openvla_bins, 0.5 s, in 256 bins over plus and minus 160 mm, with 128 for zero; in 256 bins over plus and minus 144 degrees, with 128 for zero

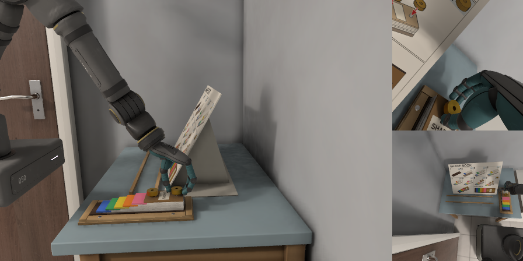R -41 133 675, 2 98 20, 98 1 -19, 25, tips 13 17 105, 20 55 105, 5 56 106. Base. Camera 1101, -3 -98 -20

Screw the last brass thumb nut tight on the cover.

127 128 128 127 76 117 103 128 129 128 128 130 128 128 130 128 128 128 128
